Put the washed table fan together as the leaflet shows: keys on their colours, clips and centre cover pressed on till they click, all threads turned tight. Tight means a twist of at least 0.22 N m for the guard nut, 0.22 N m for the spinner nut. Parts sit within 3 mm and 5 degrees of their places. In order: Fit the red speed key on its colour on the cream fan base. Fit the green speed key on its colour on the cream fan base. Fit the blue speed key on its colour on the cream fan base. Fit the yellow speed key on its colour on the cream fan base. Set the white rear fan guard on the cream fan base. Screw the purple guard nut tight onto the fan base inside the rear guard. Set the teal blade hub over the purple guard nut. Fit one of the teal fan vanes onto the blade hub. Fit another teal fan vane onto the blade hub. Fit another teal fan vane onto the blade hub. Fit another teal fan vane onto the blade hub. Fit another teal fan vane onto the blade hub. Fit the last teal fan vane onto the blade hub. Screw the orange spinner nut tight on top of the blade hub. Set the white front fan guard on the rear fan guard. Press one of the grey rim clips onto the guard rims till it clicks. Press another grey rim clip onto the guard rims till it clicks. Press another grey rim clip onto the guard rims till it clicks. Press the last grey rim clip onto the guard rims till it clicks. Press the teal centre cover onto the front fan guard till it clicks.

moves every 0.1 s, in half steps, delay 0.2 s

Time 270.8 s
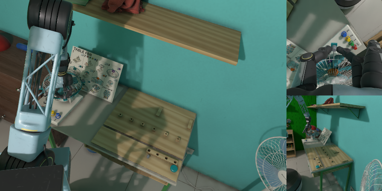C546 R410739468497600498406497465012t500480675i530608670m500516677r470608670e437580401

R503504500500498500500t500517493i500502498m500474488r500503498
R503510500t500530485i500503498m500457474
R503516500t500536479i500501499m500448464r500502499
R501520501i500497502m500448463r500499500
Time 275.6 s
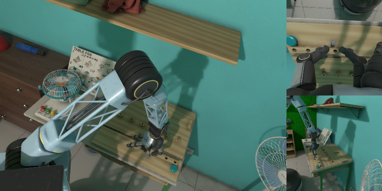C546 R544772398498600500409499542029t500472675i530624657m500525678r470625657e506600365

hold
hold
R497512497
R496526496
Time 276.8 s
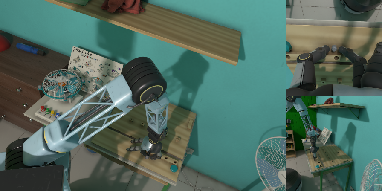C546 R544781398499600500409499542023t500475675i530624657m500521678r470625657e511606368

Rt500505499i500496503m500492497r500495504
Rt500507498i500493506m500488495r500493506
Rt500508497i500492506m500487495r500492506
Rt500509497i500492506r500492506
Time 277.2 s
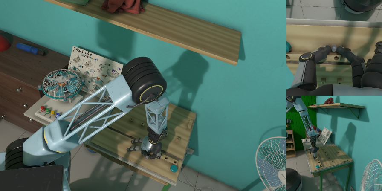C546 R544782398499600500409499542013t500479675i530620661m500516677r470620661e511606368

Ri500492506m500488496r500492506
R499490499i500492505r500492505
R499468499500502500500i500492505r500492505
R499442501500508500500i500492505r500492505
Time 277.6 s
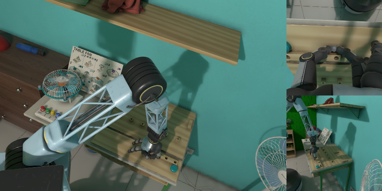C546 R544781398499600500409499542012t500480675i530611667m500516677r470611667e510606368

R499418504500514500500i500492505r500492505e453442485
R480410517500520500500i500492505r500492505
R451412542500526500500i500492504r500492504
R420426565499530501500
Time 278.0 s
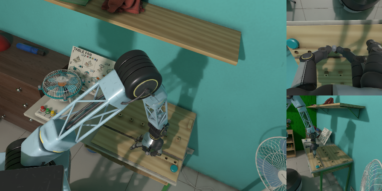C546 R543767399500600501413499550012t500480675i530601673m500516677r470602673e502595365

R404442582499532501500
R397456586499534501500i500498501r500497501
R395462588500536500500
R397464586501536501500
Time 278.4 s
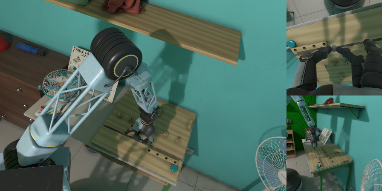C546 R525754414500600500426500568012t500480675i530596676m500516677r470596676e484584374

R399464583501536501500
R402466581500538503500
R404466582499538501500
R405466581499538501500
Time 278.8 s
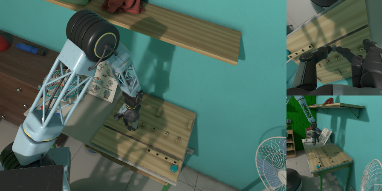C546 R505747431500600501447499585012t500480675i530595676m500516677r470594676e467579383

R406466579501540501500
R406466576501540501500
R405466578501542501500
R404466582500542500500
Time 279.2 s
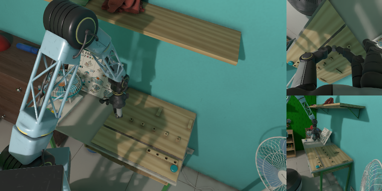C546 R483739448500600501476499597012t500480675i530595676m500516677r470594676e451576390

R401466582500544500500
R399464583500544500500
R398464585501546501500
R395464588501548501500
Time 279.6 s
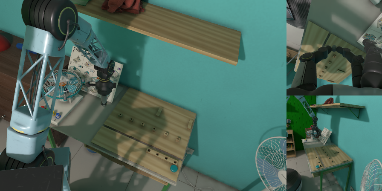C546 R466733463500600500503500600012t500480675i530595676m500516677r470594676e436575395

R392468591501548501500
R391470592500548500500
R391472592501546499500
R388478592501546499500
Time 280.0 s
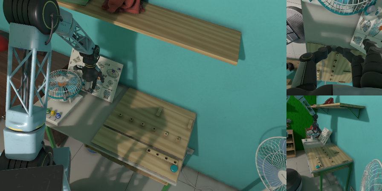C546 R444726481500600500536500593012t500480675i530595676m500516677r470594676e422577400

R388482592503544500500
R390490593501544501500
R391498592501542501500
R394508589500540500500
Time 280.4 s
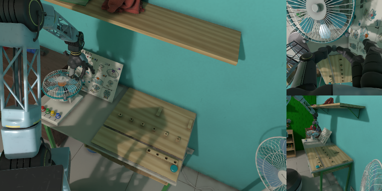C546 R422722500501600500563499577012t500480675i530595676m500516677r470594676e408583408

R399514583501536499500
R409518576503534500500
R420520568503534500500
R430522558503532500500
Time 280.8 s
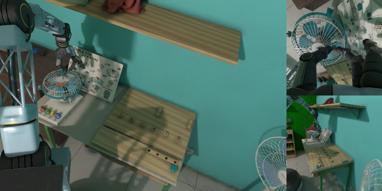C546 R401724517502600500581498558012t500480675i530595676m500516677r470594676e394595419

R440522550503528500500
R451520542501524501500
R464520532501518501500
R476522522501510501500
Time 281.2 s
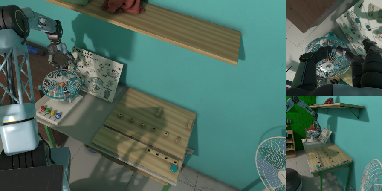C546 R388729528502600500592498540012t500480675i530595676m500516677r470594676e386605426

R486520509
R494510503
hold
hold
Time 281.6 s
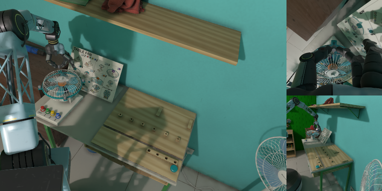C546 R385732531502600500593498536012t500480675i530595676m500516677r470594676e384610428

R500512500501502499500
R500524500
R500530500
R501524501
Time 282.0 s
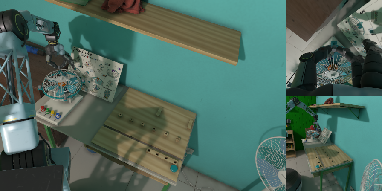C546 R385735531502600500594498535012t500480675i530595676m500516677r470594676e383610429

R503516500
R500512500
hold
hold
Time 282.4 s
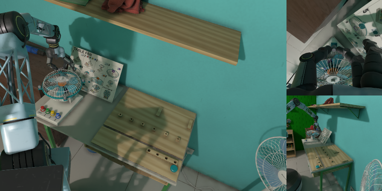C546 R385739531503600500594497535012t500480675i530595676m500516677r470594676e383612430

R500500500
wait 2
R499506499t500518492i500504498m500475488r500505498
R497512497t500530484i500506497m500458474r500506497
R499518499t500537478i500503498m500449464r500503498
R501520499i500499500r500499500
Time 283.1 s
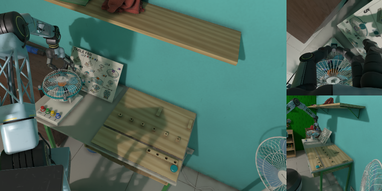C546 R385740531503600501594497535011t500481674i530598675m500516677r470598675e383613430

R501522499t500534480i500497502m500448463r500497502
R501526499t500533481i500497502m500447463
R501524499t500533482r500498501
hold
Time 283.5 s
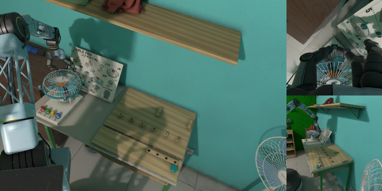C546 R385742531503600501594497535009t500484673i530597676m500516677r470597675e383614431

hold
R500506500
R499494499t500526487i500499500m500457475
R499492499t500509497m500484494
R499492499t500500499i500501500m500499500
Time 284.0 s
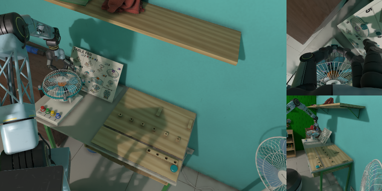C546 R385741531503600501594497535009t500483673i530596676m500516677r470595676e383613430

Rt500500499i500501500m500500499
R500492500t500500499
R500482500t500500499m500499499
R500470500t500498499m500501499
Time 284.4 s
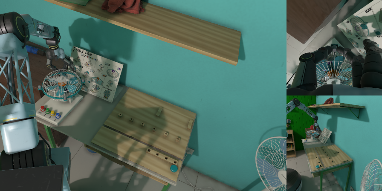C546 R384740531503600501594497535014t500481674i530596676m500519678r470595676e383613430

R500466500t500497500
R500472500t500496501i500513493m500505500r500513493
R500482500t500495502i500520488m500505501r500520489
Rt500495502i500520487r500520488
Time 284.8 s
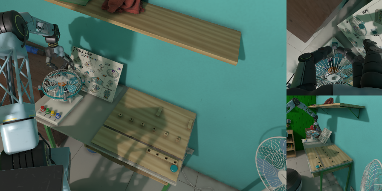C546 R384735531503600501594497535017t500479673i530596676m500520677r470595676e383610428

Rt500496502i500514490r500517488
Ri500511492r500511491
Ri500507494
Rt500496502m500504502
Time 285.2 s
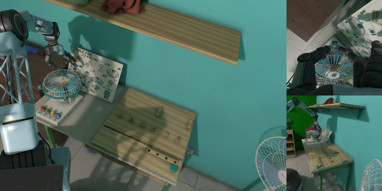C546 R384733531503600501594497535026t500474675i530620661m500524678r470620660e383610428

Rt500480506i500502498m500520505r500502499
Rt500457506i500503497m500543505
Rt500442500i500503497m500556500
Ri500505496m500547495
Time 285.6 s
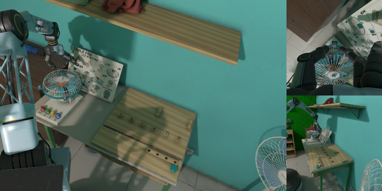C546 R384733531503600501594497535062t500458681i530621661m500543683r470625657e383610428

Rt500472495i500503497m500528494
Rt500484495
Ri500505496
Ri500503497
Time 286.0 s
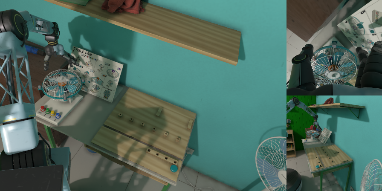C546 R384733531503600501594497535151t500414679i530621661m500588679r470624657e383610428

R501486501t500501499i500505495m500497500
R501462501500502500500t500506499m500493500
R513440490t500509500m500490500r500500499
R531432474500504500500t500510499m500490499
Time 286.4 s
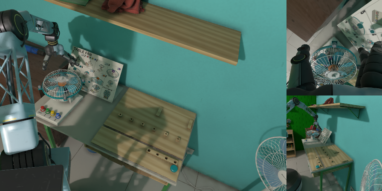C546 R384730531503600501594497535152t500411677i530620661m500587679r470624657e384609427

R562442454500506500500t500510499m500490499r500501499
R592466434500506500500t500508500m500490500
R611490418499506501500t500507500m500490500
R618502411497506500500t500506500m500489500
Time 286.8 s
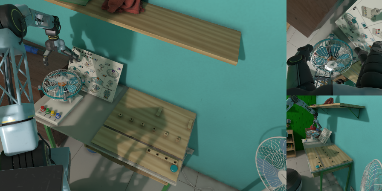C546 R395719523502600501595497531127t500423676i530620662m500573678r470625656e389597419

R619508412499506499500t500507500m500489500
R619512412499506499500t500507499m500489500
R619514412499508499500t500508499m500488500
R618518411499508499500t500508499m500488500
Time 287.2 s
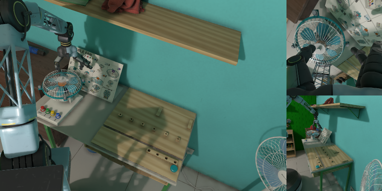C546 R416720507502600501596498528109t500429676i530620662m500562678r470625657e399586410

R616524412499508499500t500508500m500488498
R616526412499508499500t500509500m500488492
R616528415500510500500t500509500m500489487
R615532414500510500500t500510500m500495492
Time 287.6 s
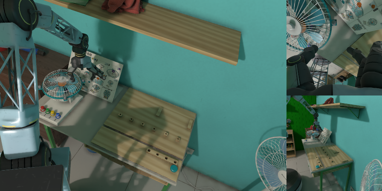C546 R440725489502600501597497523086t500438676i530619662m500547677r470625657e409581405

R615534414499510499500t500510500m500497493
R615536414499508499500t500510496
R613538415499508499500t500511490
R613540415500510500500t500510489m500499500
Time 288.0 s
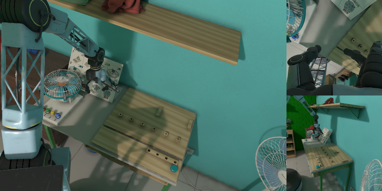C546 R466732470502600501599498516064t500450675i530619662m500538664r470625657e421579403

R613540415499510499500t500511498i500504497m500488497r500497503
R613538415499510499500t500499500i500505495m500499500r500499500
R613538415499510499500t500500496m500502500
R613538415500510500500t500505496i500501499m500495498r500499501
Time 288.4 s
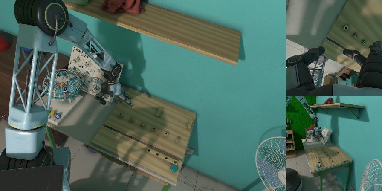C546 R486739454502600500599498510047t500461667i530621660m500532663r470624657e435580403

R615540414500508500500t500515494i500494505m500480492r500498501
R615540414500508500500t500499498i500501499m500503501r500505496
R613538415500508497500
R613538415500510497500
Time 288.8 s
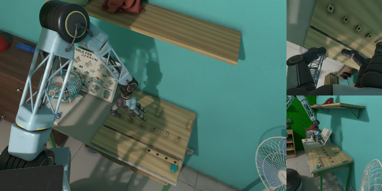C546 R512748435502600500600498503030t500469662i530620660m500523659r470620661e453584402

R613538415499510499500t500495500
R613540415500508500500
R613540415501508499500
R613538412501508499500
